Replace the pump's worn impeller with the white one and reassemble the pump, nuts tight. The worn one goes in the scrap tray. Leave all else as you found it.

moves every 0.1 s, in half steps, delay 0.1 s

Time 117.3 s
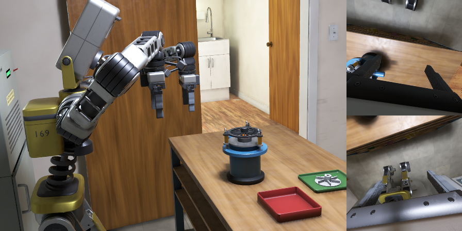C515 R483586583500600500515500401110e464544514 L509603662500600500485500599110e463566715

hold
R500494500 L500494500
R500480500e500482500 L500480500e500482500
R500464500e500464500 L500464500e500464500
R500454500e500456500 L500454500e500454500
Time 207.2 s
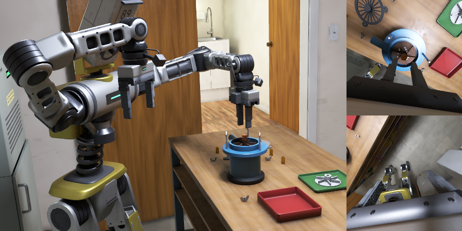C515 R473574539500600500456500410110e418532494 L556614624500600500548500412034e526562690

L500548502
L500552500
L500538500
L500518500500498498466
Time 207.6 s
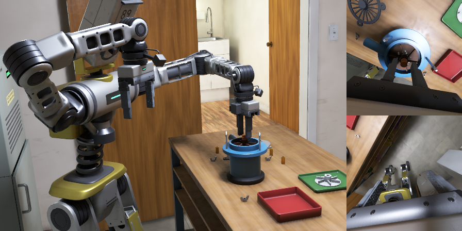C515 R473575539500600500456500410110e418532494 L556624624499600500548500412034e526565690

hold
L500502500500500500500
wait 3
L500498498
L500496498
L500492498
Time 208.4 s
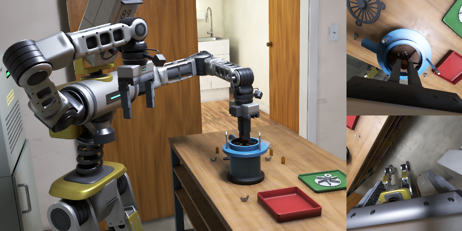C515 R473575539500600500456500410110e418532493 L556625624500600500549500413017e526566690

L500488498
L500486498
L500482498
hold
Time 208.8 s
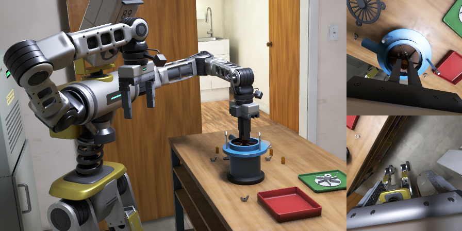C515 R473574539500600500456500410110e418532494 L556624624500600500549500413017e526566690

L500496500
hold
hold
hold
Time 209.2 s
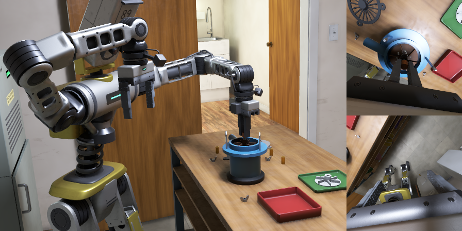C515 R473575539500600500456500410110e418532493 L556623624500600500549500413017e526565690

hold
hold
L500502502
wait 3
L500490500
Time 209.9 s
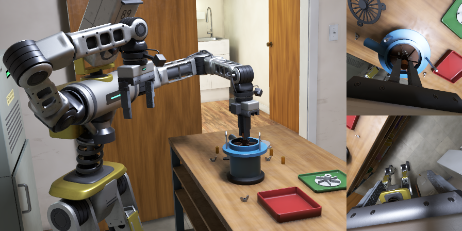C515 R473575539500600500456500410110e418532493 L556623625500600500549500413017e526566690

L500478500
L500460500
L499448506
L495448544
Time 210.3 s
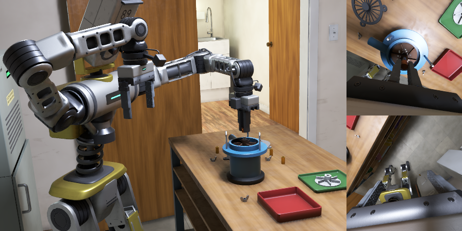C515 R473575539500600500456500410110e418532493 L556617625500600500549500413017e526564690

L493462586
L489488614
L488514620
L489538616
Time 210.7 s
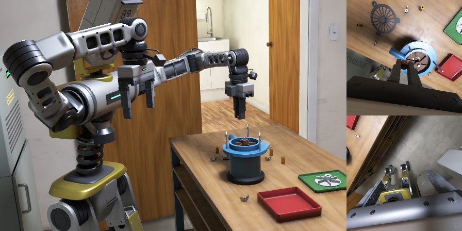C515 R473574539500600500456500410110e418532493 L554611644500600499549499413017e518565702

L490556610
L491570604
L491578598
L490582594
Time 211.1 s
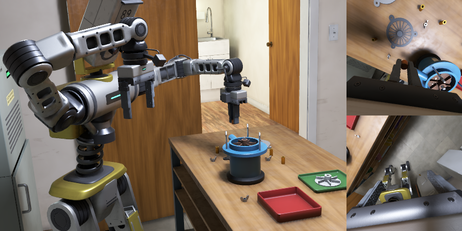C515 R473574539500600500456500410110e418532493 L552624667500600500549500413017e502573717

L492584592
L493588590
Re500498500 L493588588e457514518
L491584588
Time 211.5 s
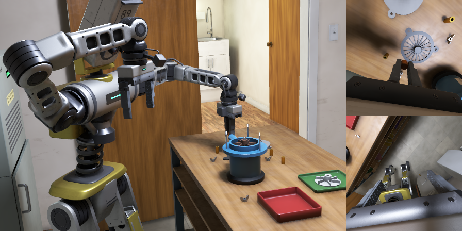C515 R473574539500600500456500410110e418532493 L550643687500600500549500413017e490576723

L492576582
L492558566
L496536542
L499516520
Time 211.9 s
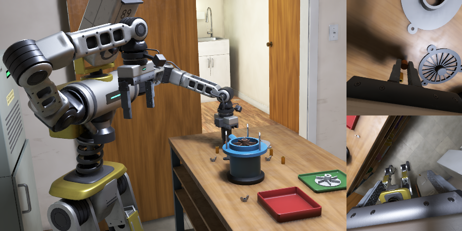C515 R473574539500600500456500410110e418532493 L548657703500600500549500413017e484577725

hold
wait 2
L500500500
L500502500
L500510500
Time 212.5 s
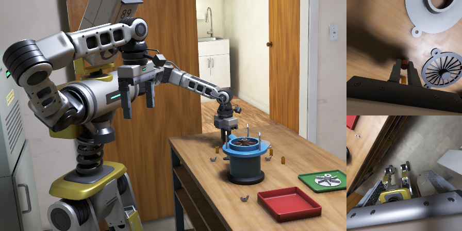C515 R473574539500600500456500410110e418532493 L548659704500600500549500413017e484577725

L502516500
L502516500
L500512500500500500517
hold
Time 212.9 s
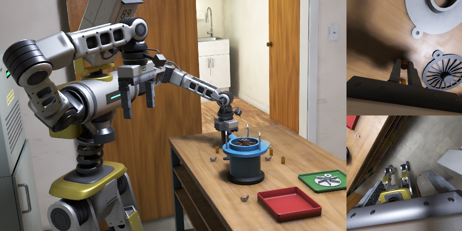C515 R473575539500600500456500410110e418532493 L548662704500600500549500413017e485577725

hold
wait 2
L500500498
hold
hold
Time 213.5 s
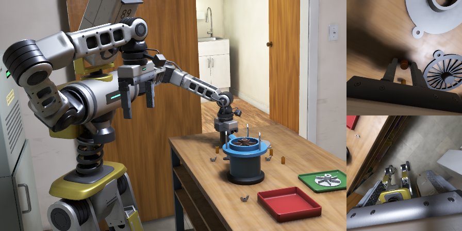C515 R473574539500600500456500410110e418532493 L548662704500600500549500413034e486577725

hold
L500496500
L500490500
L500478500
L501466496500500500504
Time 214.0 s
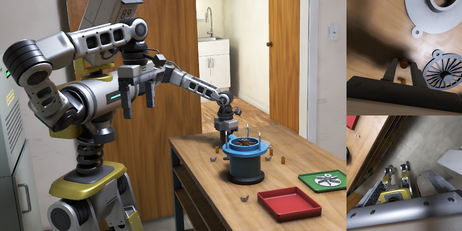C515 R473575539500600500456500410110e418532493 L548661704500600500549500413034e485577725

L504442476
L505420452
L506408432e511504496
L508406422
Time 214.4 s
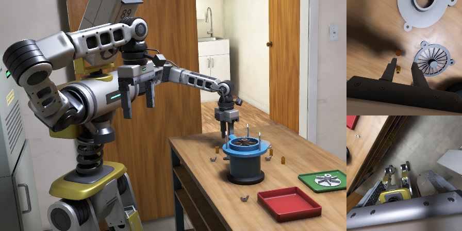C515 R473574539500600500456500410110e418532493 L549646697500600500549500413038e484577725

L509410414
L508418408
L509426402
L509434396
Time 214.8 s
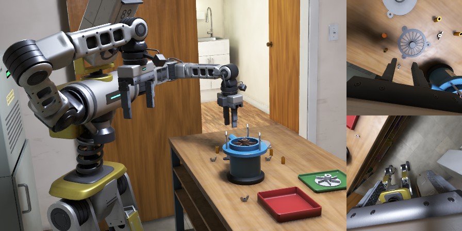C515 R473574539500600500456500410110e418532494 L551627678501600500549500413038e491576722

L510442390
L511450386
L512462382e577464435
L512474380e574462426
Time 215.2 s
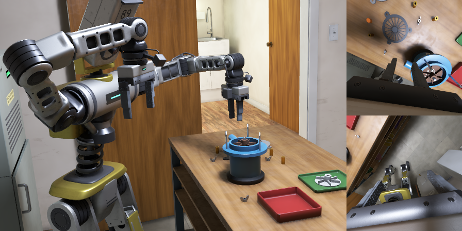C515 R473574539500600500456500410110e418532494 L553615654500600500549500413038e507570713

L512484380e569468419
L509496386e559476420
L507506414
L506510446
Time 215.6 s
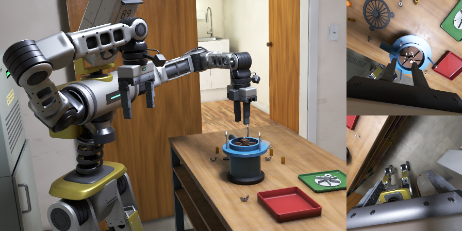C515 R473575539500600500456500410110e418532494 L555613629500600501549501413038e522563696

L504508476
hold
hold
hold
L498510502
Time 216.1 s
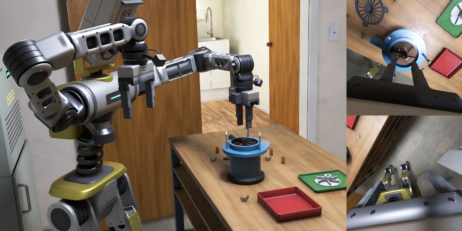C515 R473574539500600500456500410110e418532494 L556614624500600500549500413038e526563690

L498522502
L500536500500502500500
L502546500
L500550500
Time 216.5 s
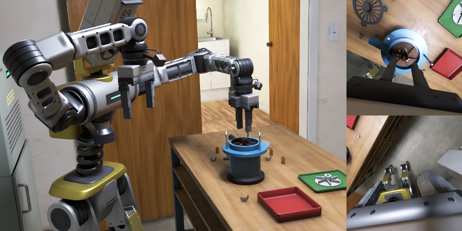C515 R473574539500600500456500410110e418532494 L556618624500600500548500412038e526564690

L500544500
L500530500
L500516500500500500462
hold
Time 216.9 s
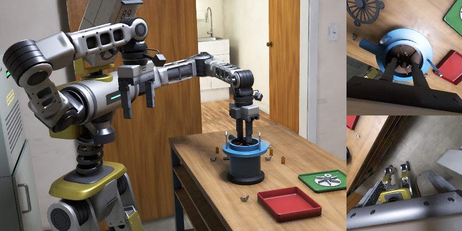C515 R473574539500600500456500410110e418532494 L556628624500600500548500412038e526568690

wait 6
L500498500
hold
hold
hold
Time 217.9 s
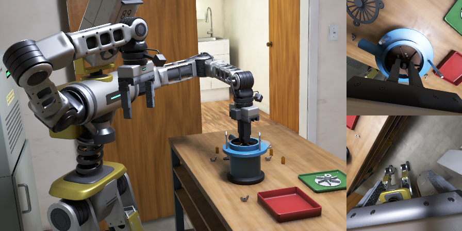C515 R473574539500600500456500410110e418532494 L556628624500600500548500412020e526568690

L500484500
L500468500
L500446500
L500428500
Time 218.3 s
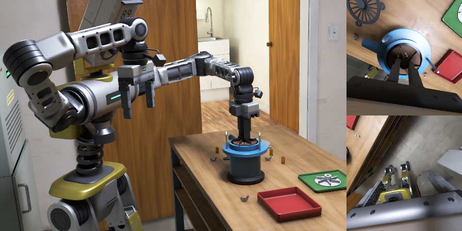C515 R473575539500600500456500410110e418532494 L556623624500600500548500412020e526567690

L500420500
L500424500e497466495
L500440500e496472497
L500458500
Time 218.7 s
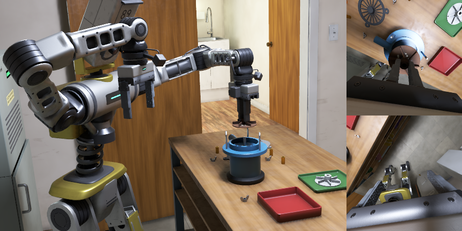C515 R473574539500600500456500410110e418532494 L556607624500600500548500412020e526561690

L500480500
L500494500
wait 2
B500500497
B500500487
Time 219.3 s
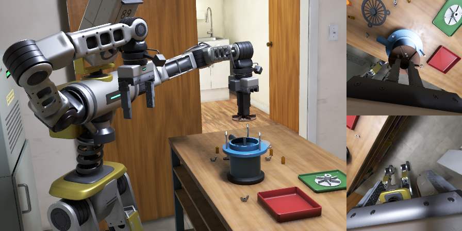C515 R473575539500600500456500410110e418532494 L556603624500600500548500412020e525559689

B500500472
B500500458
R498500498 B500500446
L500500498 B500500437
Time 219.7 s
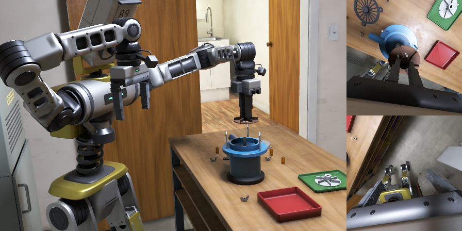C515 R468574536500600500449500414110e410532494 L556603615500600500541500409020e531559681

R498500500 B500500431
L498500498 B500500428
B500500428
B500500432
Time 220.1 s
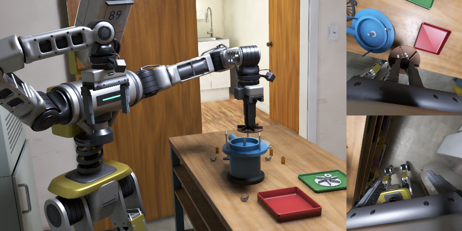C515 R452575529500600500433500426110e386532500 L555603588500600500522500402020e543559658

B500500438
B500500447
B500500459
L502498502 B500500473
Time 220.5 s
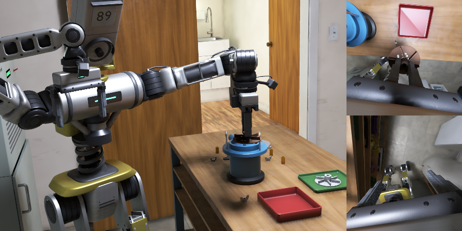C515 R436575525500600500420500440110e366532509 L548603564500600500503500400020e550559635

R502500500 B500500488
L502500502
R502500500
hold
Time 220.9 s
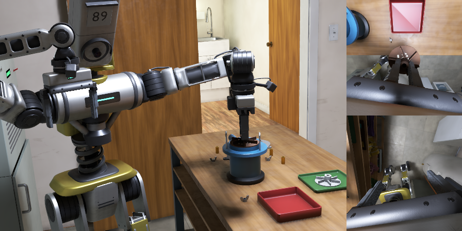C515 R431575525500600500417500444110e361532512 L545603558500600500498500400020e552559629

R500500500 L500500500
hold
hold
L508512501
L519530505
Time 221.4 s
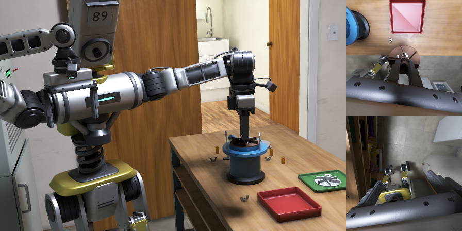C515 R432574525500600500417500444110e362532512 L546603558500600500498500400020e552559629

L535554509
L549574511
L559588513
L561592513
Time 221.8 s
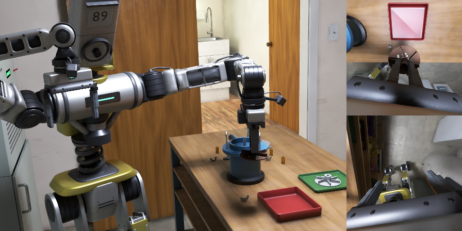C515 R432574525500600500417500444110e362532512 L554616560500600500498500400020e552563632

L561592513
L561592513
L560590515
L555582512e503524492
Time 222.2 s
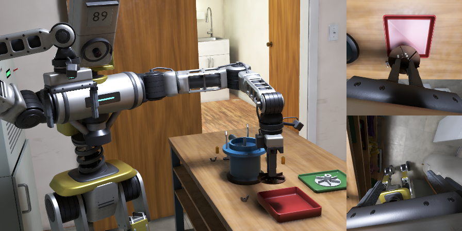C515 R432574525500600500417500444110e362532512 L568637563500600500498500400020e553571633

L539560508e501512490
L523536506
L512516502
hold
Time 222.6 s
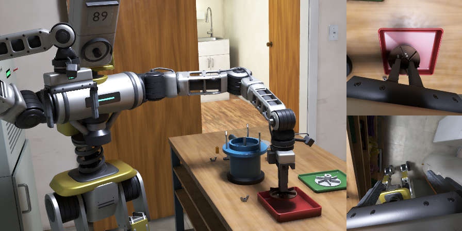C515 R432575525500600500417500444110e362532512 L575648565500600500498500400020e553575631

L500500500
hold
L500500500
L500510500
L500522500
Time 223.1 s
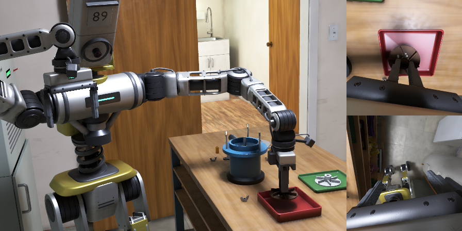C515 R432574525500600500417500444110e362532512 L576649565500600500498500400020e553575631

L500536500
L500540500
L500532500
L500516500500500500518
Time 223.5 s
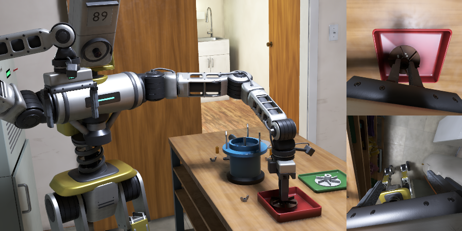C515 R432575525500600500417500444110e362532512 L575656565500600500498500400020e553578629

hold
L500500500
hold
hold
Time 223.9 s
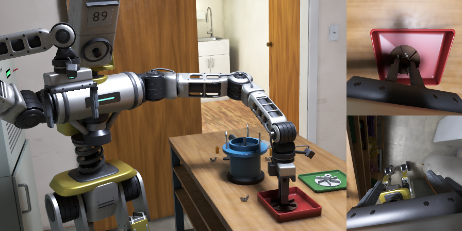C515 R432574525500600500417500444110e362532512 L575658565500600500498500400038e553578629

hold
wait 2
L500488500
L504476503
L525470520499502496500
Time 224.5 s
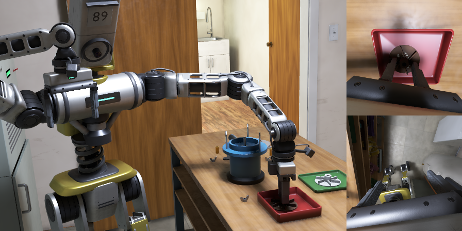C515 R432575525500600500417500444110e362532512 L576656565500600500498500400038e553578629

L548472542499506492500
L570480559500508490500
L585488567500508488500
L591496570500508488500
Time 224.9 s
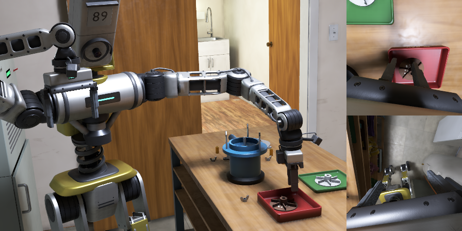C515 R432574525500600500417500444110e362532512 L587651575506600499494500400038e553576636

L590500572500510488500
L590502574498510486500
L590504572498510486500
L587504568498508488500
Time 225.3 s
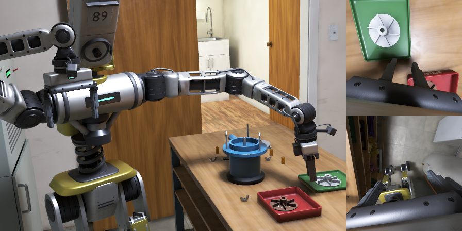C515 R432574525500600500417500444110e362532512 L607651590516599498487500401038e552577643

L580504563498508488500
L560504547500506490500
L538502530499504494500
L517500511
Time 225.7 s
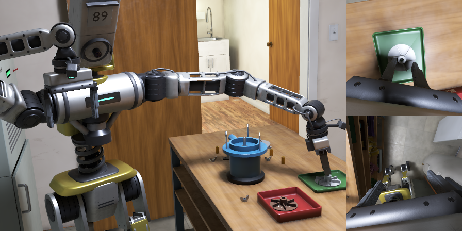C515 R432574525500600500417500444110e362532512 L622652602523597496482500402038e552579644

L506500503500500498500
hold
hold
L500504500e503492494
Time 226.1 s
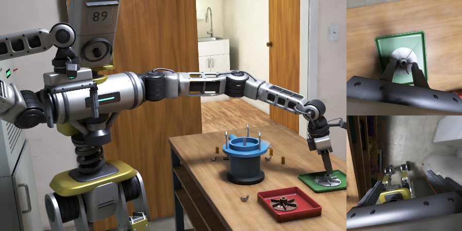C515 R432574525500600500417500444110e362532512 L623652603524597495481500402038e552579643

L502512498e501498490
L503520496
L500526498
L500520500
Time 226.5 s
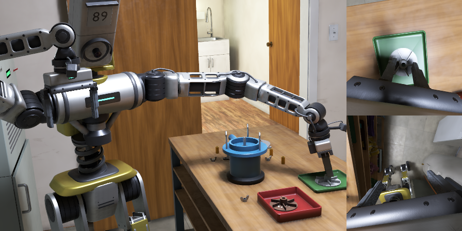C515 R432575525500600500417500444110e362532512 L624655603524597495481500402038e552579642

L500512500500500500462
hold
hold
hold
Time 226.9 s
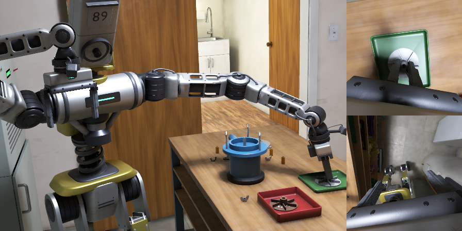C515 R432574525500600500417500444110e362532512 L624657603524597495481500402021e552581641

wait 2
L500480500
L500462502
L500454502
L500456500
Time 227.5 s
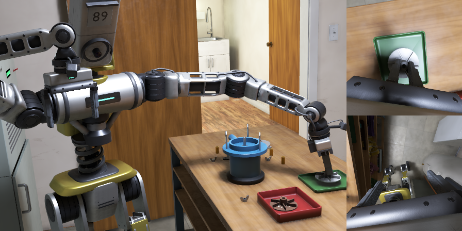C515 R432574525500600500417500444110e362532512 L624652603524597495481500402021e552579642

L500472500
hold
hold
hold
hold
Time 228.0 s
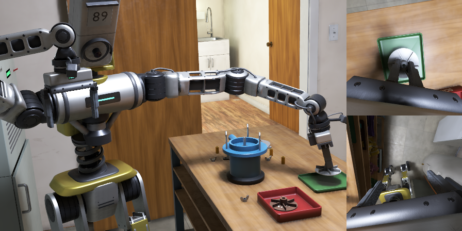C515 R432574525500600500417500444110e362532512 L624647603524597495481500402021e552577644

B500500501
B500500508
B500500521
B500500536
L501500504 B500500549
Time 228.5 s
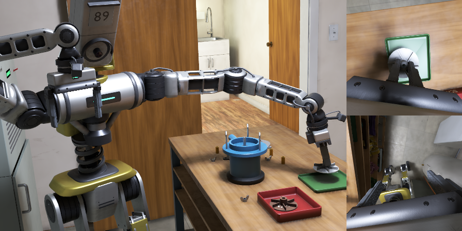C515 R435575525500600500420500441110e364532511 L624647611524597497485500401021e551577647

R502500500 B500500559
R502500500 L500500502 B500500566
L500500502 B500500571
B500500572
